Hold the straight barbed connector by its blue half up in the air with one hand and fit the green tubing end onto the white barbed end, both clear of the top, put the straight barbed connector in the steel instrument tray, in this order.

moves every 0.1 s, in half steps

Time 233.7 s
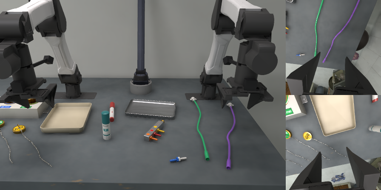C525 R422592424500600500600500498075 L571591421500600500600500498075

hold
R514500496498504498500 L498502498
R536498489496512496500 L492508494500500502500
R560498483496522492500 L488512488500500504500
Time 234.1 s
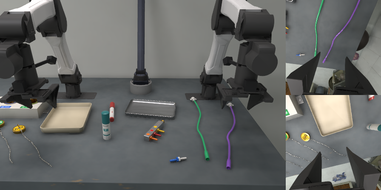C525 R426592423502600498600498493075 L570592421499600500600501499075

R580498478494528490500 L484514484500500504500
R597498474492534488500 L482514482500500506500
R605496470490538486500 L480516482500500506500
R611494470490538484500 L478518480500500506500
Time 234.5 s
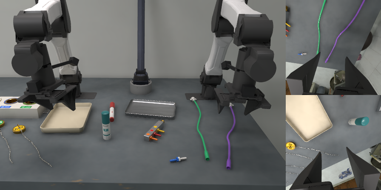C525 R443591418509599492595489472075 L567594417496600500600504499075

R613494472490538484500 L474520477500500506500
R613492474492538486500 L472520475500498508500
R613492474492540486500 L473522473500498508500
R613492472490540486500 L474522475498500508500
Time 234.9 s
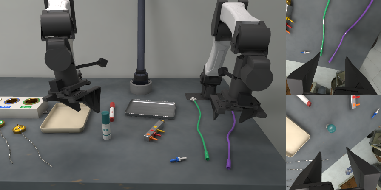C525 R464590413515597483584478450075 L562598413491600500600509498075

R613492470490540484500 L476520478498500508500
R613492470490538484500 L476518478500500508500
R615492474490538486500 L476518480500500506500
R606494476490538486500 L478520480500500506500
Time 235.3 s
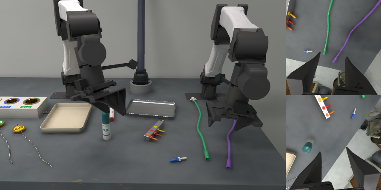C525 R485588408519594473566467433075 L558602409487599499599513498075

R590496478490540486460 L480518482500500506460
R578504480492536486460 L482516482500500506460
R572510477492534488465 L482514482500498506461
R576524478492526490500 L482514484
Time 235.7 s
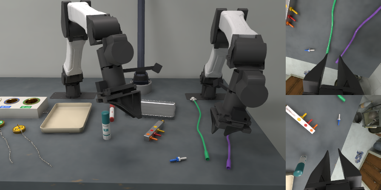C525 R500589405520591463547458422029 L555604406483599499599517498034

R582542476494520492500 L484514486500500504500
R580556480496514494500 L484512488500500504500
R570566481498510496500 L486510488500500506500
R554564487498508498500 L486510488
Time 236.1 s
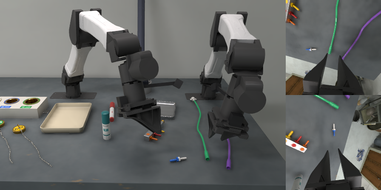C525 R514599401519589460538455419029 L552606403481598499598519498034

R544560489498508498500 L488510490
R534550491498508496500 L490508490500500502500
R526542493 L490508492500500504500
R518528496500504498500 L492506494
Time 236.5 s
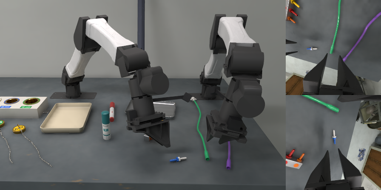C525 R520608400519589458534454418029 L550608402479598499598521498034

R510516498
hold
hold
R502502498498500500495 L496502498500500500495
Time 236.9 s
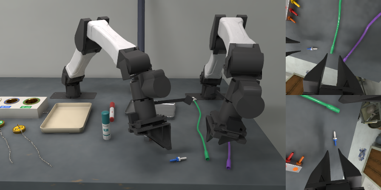C525 R521609400519589458534454418025 L550608402479598499598521498034

R504510490 L494512498506498502500
R506518482498498498500 L490524498510498502496
R510522478498496498500 L488532498514500502500
R510524478498496498500 L488534500514500502500
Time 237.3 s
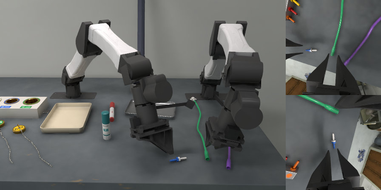C525 R523612397521588457534452419024 L549612401478597505597522500025

R508524480 L490532502
R508524484500498500497 L492530502
R506522488 L494526500
R506520490 L494524500
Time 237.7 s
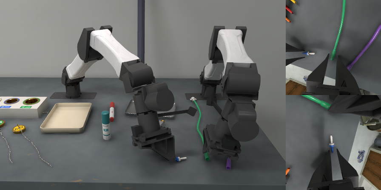C525 R524616394521588457535452419021 L547618401477597508597523500025

R504518492 L494520502
R504520492 L494516502
R504520492
R504522490498502500495 L498510502502500500495
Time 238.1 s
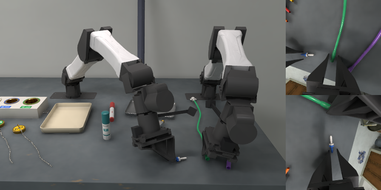C525 R524617394522588458536453419019 L547619401477597508597523500025

hold
R502522488496502500495 L496510502502500500495
hold
R502500502500500500500 L500500500500500500495
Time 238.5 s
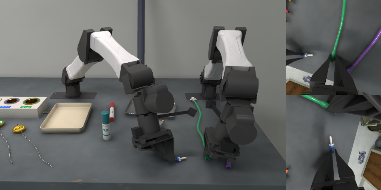C525 R524617394522588459536453419011 L547620402478597508598522500012

hold
L500502500500500500497
L498502500
L498502500500500500497
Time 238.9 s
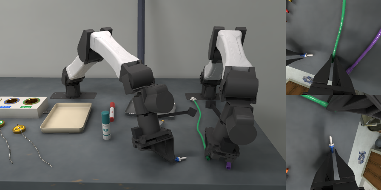C525 R525617394522588459536453419011 L547620402478597508598522500007

R498504498500500502506
R500498500
R500494506502500502500
R502496506
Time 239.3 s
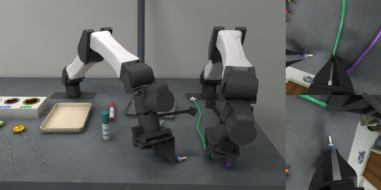C525 R525616394522588459536453419017 L547620402478597508598522500007

R506502506
R506506502
R502510500
R502512498
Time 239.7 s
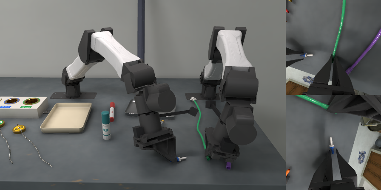C525 R525616395522588459536453419017 L547620402478597508598522500007

R502512500500500500495
R500514498
R502514498500500500496
R502512500
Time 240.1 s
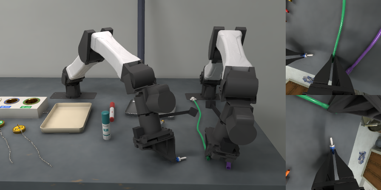C525 R525617395522589459536454419009 L547620402478597508598522500007

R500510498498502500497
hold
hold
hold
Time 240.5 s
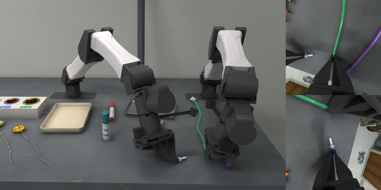C525 R526617394523588458535452419006 L547620402478597508598522500007

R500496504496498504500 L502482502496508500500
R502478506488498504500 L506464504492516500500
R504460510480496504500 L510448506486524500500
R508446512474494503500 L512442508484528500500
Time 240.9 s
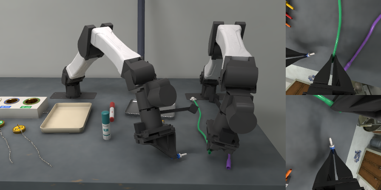C525 R526613396522584451538446424006 L548613402479598504597521488007

R512450510468494501500 L514452510486534500500
R512462508466496501500 L514466510490538498500
R510474508464498501500 L512478508490542496500
R510478510464500501500 L514482508490542496500
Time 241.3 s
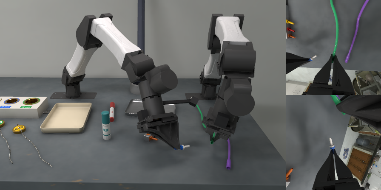C525 R528606398522572435540432438006 L551607404481598501591518463007

R510480510464500499500 L516484510490542496500
R510482510464500499500 L516484510492540496500
R510484510464498499500 L516486510492540494500
R510484510462498499500 L516486510490542494500
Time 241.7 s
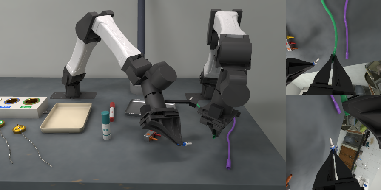C525 R530603400523555420540420456006 L554604406485599501579513440007

R510484510464500499500 L516486510490542496500
R510482512464502499500 L516486508490542496500
R508482514466506495500 L516486508490540496500
R508482516466510493500 L516486508488540494500
